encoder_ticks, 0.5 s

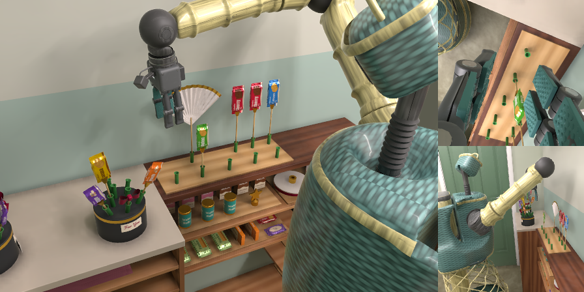R joints 130 23 73 106 124 87 2, 604 40 291, 0 -10 -100, 96 -28 3, 43. Torso joints 512. Camera -127 655 815, 56 -62 -54, -73 -68 4
3529,2309,2884,3257,3462,3041,2068,43,512

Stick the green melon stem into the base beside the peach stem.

3514,2446,2845,3324,3419,3035,2042,43,512
